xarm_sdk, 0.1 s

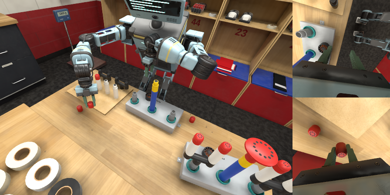R 681 -165 86, 21 18 -96, -65 76 0, 32. L 351 60 197, 0 0 -100, -99 11 0, 57. Base. Camera 1063 332 705, -67 -26 -70, -42 90 7
right.set_servo_cartesian([680.8, -164.8, 86.2, -179.9, 16.2, -139.4])
right.set_gripper_position(244)
left.set_servo_cartesian([350.8, 59.5, 196.8, -179.8, 0.0, -96.2])
left.set_gripper_position(440)
base.move(0.0, 0.0, 0.0)

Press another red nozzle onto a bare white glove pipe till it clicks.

right.set_servo_cartesian([675.4, -166.8, 89.1, -179.9, 16.1, -138.4])
right.set_gripper_position(0)
left.set_servo_cartesian([350.8, 59.6, 196.8, -179.8, 0.0, -96.2])
base.move(0.0, 0.1, 0.0)
